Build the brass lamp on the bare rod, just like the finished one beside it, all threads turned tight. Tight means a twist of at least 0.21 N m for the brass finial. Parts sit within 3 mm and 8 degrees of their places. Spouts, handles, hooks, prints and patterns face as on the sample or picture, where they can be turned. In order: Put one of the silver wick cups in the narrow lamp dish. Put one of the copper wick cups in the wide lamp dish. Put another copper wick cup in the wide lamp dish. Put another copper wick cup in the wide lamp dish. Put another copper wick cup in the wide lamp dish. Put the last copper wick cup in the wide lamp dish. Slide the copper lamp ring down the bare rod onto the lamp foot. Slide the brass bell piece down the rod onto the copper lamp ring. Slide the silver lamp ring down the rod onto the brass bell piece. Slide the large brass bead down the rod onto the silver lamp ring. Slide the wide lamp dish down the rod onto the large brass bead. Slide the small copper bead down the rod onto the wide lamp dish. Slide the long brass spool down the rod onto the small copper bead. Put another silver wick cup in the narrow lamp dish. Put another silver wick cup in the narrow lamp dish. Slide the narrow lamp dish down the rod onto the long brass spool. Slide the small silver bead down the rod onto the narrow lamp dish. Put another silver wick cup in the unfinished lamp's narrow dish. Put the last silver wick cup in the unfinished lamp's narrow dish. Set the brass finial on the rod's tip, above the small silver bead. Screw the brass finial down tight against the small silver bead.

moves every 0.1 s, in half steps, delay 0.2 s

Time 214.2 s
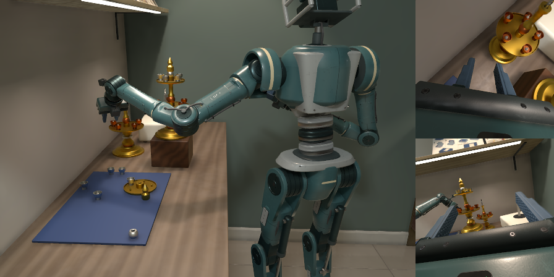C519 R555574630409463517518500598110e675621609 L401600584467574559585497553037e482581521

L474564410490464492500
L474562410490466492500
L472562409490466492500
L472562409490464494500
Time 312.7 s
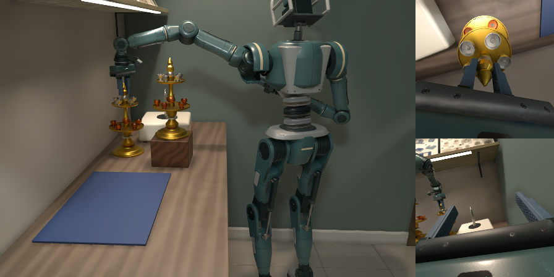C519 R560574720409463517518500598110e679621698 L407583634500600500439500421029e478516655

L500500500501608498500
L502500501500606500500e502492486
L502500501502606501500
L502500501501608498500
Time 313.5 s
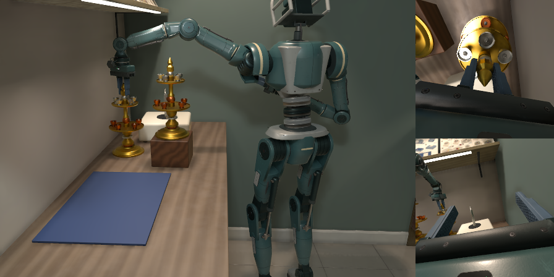C519 R560574720409463517518500598110e679621698 L407583634500600499422501563029e479512646

L502500501501608498500
L502500501501608498500
L502500501501608498500e502500479
L502500501501606498500
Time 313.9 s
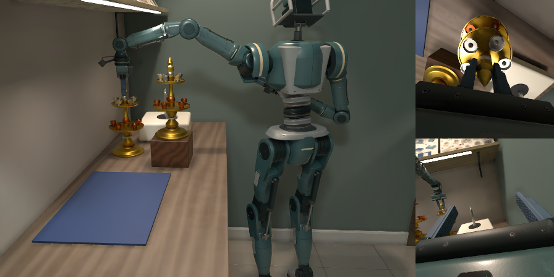C519 R560574720409463517518500598110e679621698 L407583634500600499490501600029e480511641

L502500501502606501500
L502500501503608499500
L502500501501608498500e499506480
L502500501501608498500
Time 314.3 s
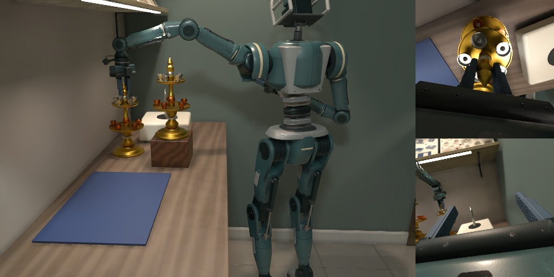C519 R560574720409463517518500598110e679621698 L407582634500600500564500577029e480511636

L502500501501608498500
L502500501501606498500
L502500501501606498500
L502500501501608498500e500510483
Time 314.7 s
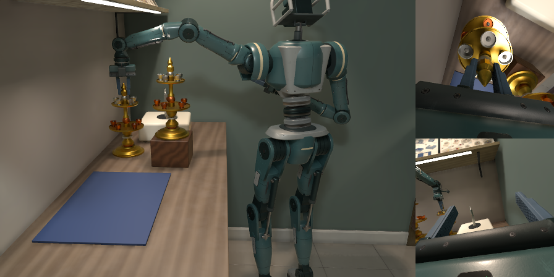C519 R560574720409463517518500598110e680621698 L407582634500600499600500507029e480513632

L502500501501608498500
L502500501501606498500
L502500501501606498500
L500500500501600498500
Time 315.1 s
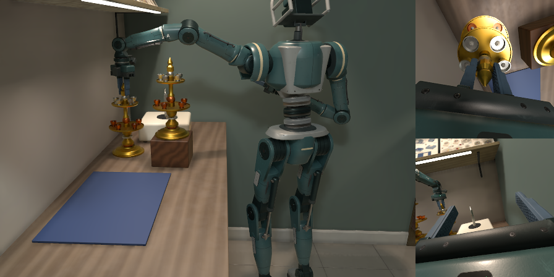C519 R560574720409463517518500598110e679621698 L407582634500600499568500427029e480515626

L500500500501564498500e502506496
L500500500500524500500
hold
hold
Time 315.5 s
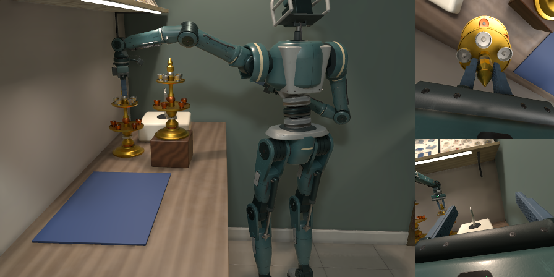C519 R560574720409463517518500598110e679621698 L407582634500600500526500404029e480517625

L500500500500500500510
L500500500500500500509
hold
hold
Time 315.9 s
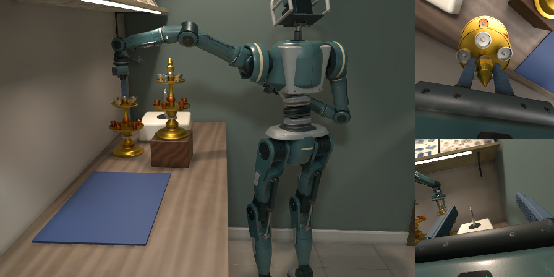C519 R560574720409463517518500598110e679621698 L407582634500600500526500403037e480516625

L500500500500492500500
L500500500500454500500
L500500500500416500500
L500500500500396500500
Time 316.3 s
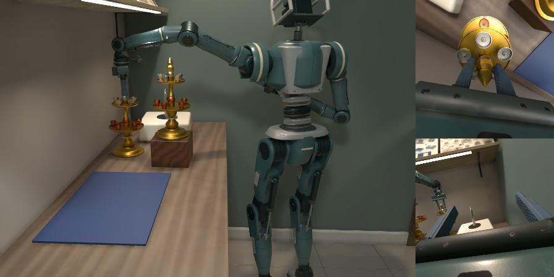C519 R560574720409463517518500598110e679621698 L407582634500600500532500405038e480516625

L500500500500392500500
L501500498500392500500
L500500500500394500500e501488524
L500500500500394500500
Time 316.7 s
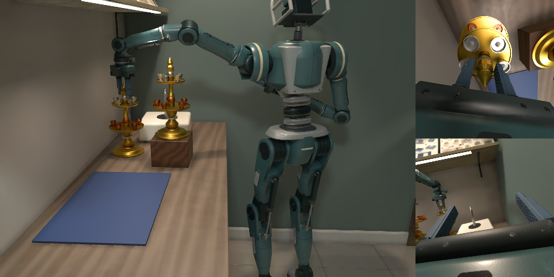C519 R560574720409463517518500598110e679621698 L407583634501600500588499453038e480515627

L500498500500392500500
L500500500500392500500
L500500500498392499500
L500500500498392499500
